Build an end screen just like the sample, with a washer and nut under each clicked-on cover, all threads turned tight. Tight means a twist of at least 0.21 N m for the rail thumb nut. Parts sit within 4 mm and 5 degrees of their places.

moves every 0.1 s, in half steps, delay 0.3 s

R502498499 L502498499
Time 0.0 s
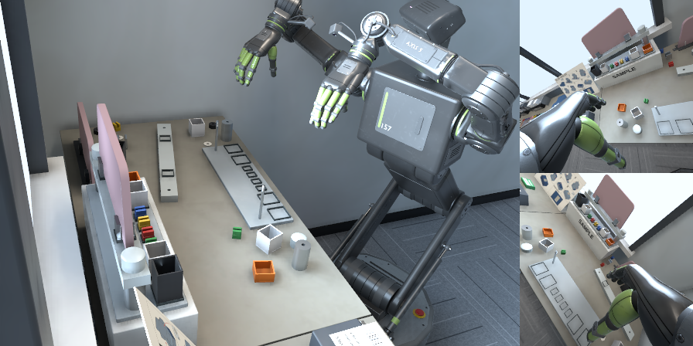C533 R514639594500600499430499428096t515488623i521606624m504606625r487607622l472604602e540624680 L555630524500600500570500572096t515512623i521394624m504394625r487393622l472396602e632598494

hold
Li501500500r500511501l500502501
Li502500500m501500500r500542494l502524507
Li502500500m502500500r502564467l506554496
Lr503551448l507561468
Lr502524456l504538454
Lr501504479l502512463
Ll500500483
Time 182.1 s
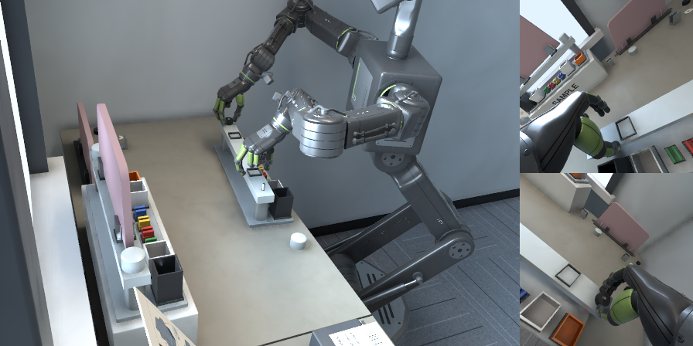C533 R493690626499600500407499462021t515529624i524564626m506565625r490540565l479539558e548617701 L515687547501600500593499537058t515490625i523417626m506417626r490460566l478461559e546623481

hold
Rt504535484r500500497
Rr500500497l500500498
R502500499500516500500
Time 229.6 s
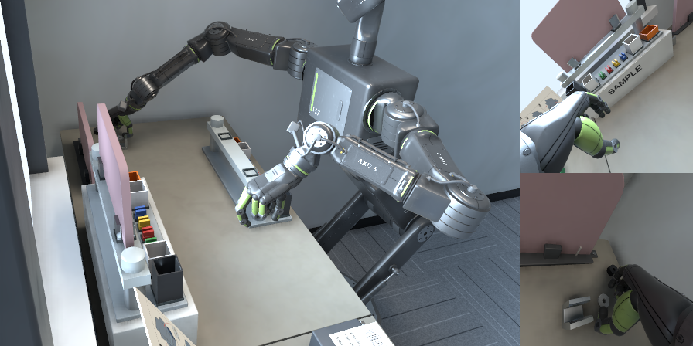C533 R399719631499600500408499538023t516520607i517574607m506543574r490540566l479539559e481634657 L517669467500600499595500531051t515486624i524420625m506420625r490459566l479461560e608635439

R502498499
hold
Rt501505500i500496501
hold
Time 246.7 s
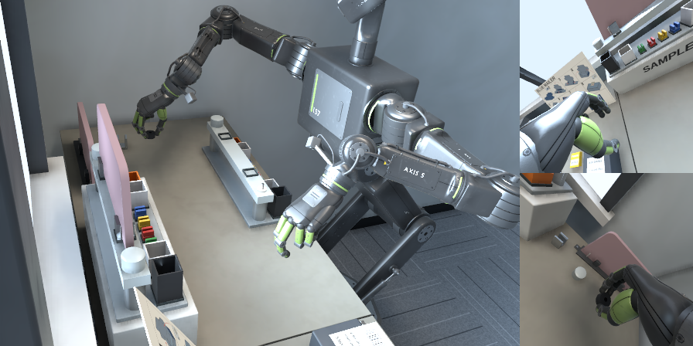C533 R441685580492599512410498456021t516528624i524563626m506566625r490542556l478542551e482620657 L535666443500600499581500558051t515486624i524420625m506420625r490459566l479461560e629631444

R594464412500474500500e475462422
R594462412500474500500e478460413
R593466414501472497500e484462410
R592472413499470498500t502519494m500490496r500501500e488468405
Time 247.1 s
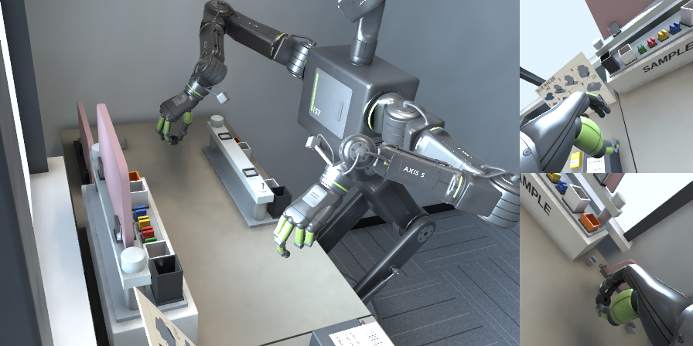C533 R461677560490599510420498440021t516528624i524563626m506566625r490542556l478542551e476611643 L535666443500600499581500558051t515486624i524420625m506420625r490459566l479461560e629631444

R578490428500476500500t502517495i498491497m500491497e491482410
R558516449500486500500t501515496i498493497m500492497e493498425
R532520472e495506452
R511510491e498504480
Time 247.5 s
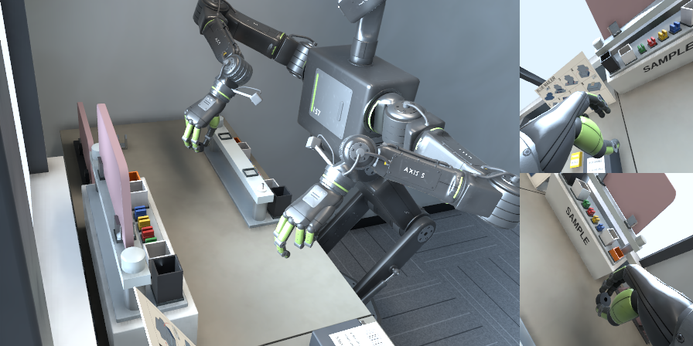C533 R481671541488599508435499424021t516528624i524563626m506566625r490543556l478542551e473605623 L535666443500600499581500558051t515486624i524420625m506420625r490459566l479461560e629631444

R501500502
hold
hold
hold
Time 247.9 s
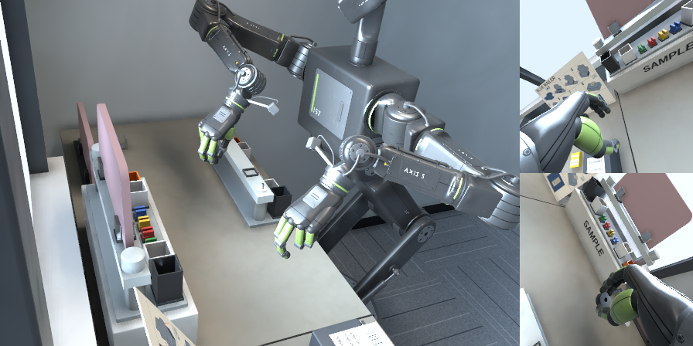C533 R487674535488599508438499422021t515528624i523563625m506566625r490543556l478542551e473605616 L535666443500600499581500558051t515486624i524420625m506420625r490459566l479461560e629631444

hold
R499500505
hold
hold
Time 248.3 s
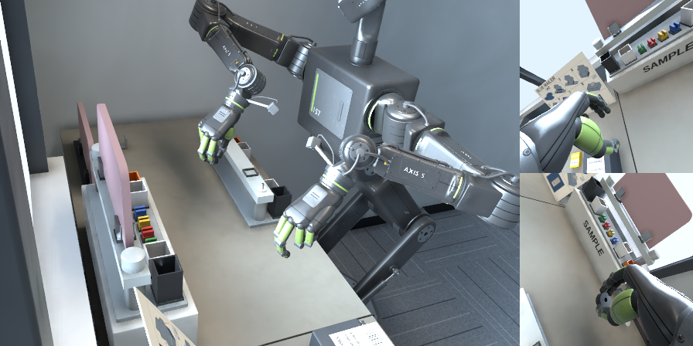C533 R487674535488599508437499422021t515528624i523563625m506566625r490543556l478542551e473605616 L535666443500600499581500558051t515486624i524420625m506420625r490459566l479461560e629631444

hold
hold
B497504494
B490515479
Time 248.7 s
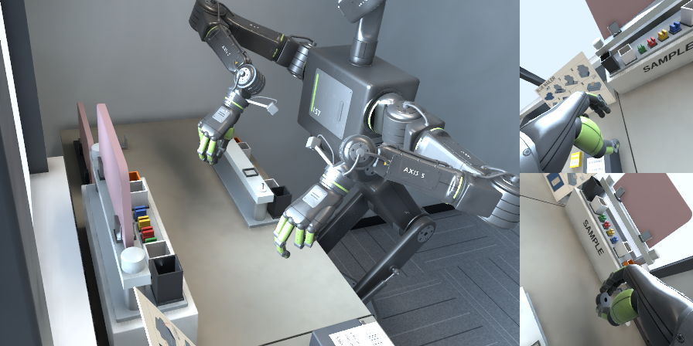C533 R487674536488599508438499422021t515528624i523563625m506566625r490543556l478542551e473606617 L535666443500600499581500558051t515486624i524420625m506420625r490459566l479461560e629631444

B483527462
B479535452
B480534454
B485525466
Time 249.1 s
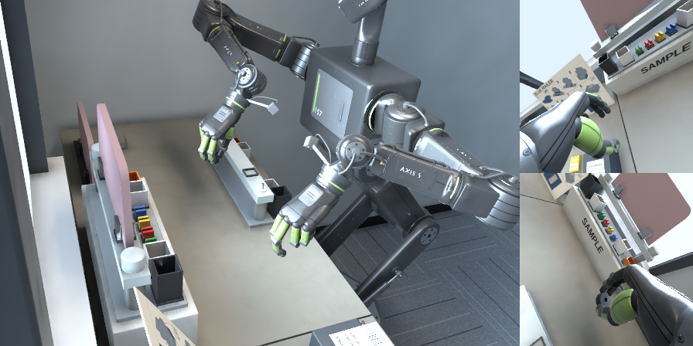C533 R488675538489599508434499425021t515528624i523563625m506566625r490543556l478542551e476605618 L532666444501600499584500555051t515486624i524420625m506420625r490459566l479461560e629631442

B493511484
hold
hold
hold
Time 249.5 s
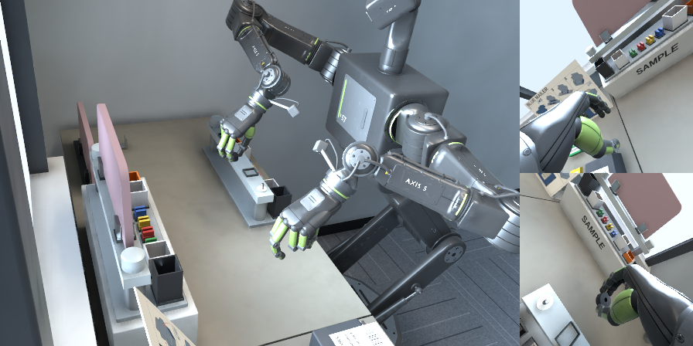C533 R501674540489599510426498433021t515528624i523563625m506566625r490543556l478542551e498606624 L533666440500600500589500545051t515486624i524420625m506420625r490459566l479461560e625631428

hold
hold
hold
hold
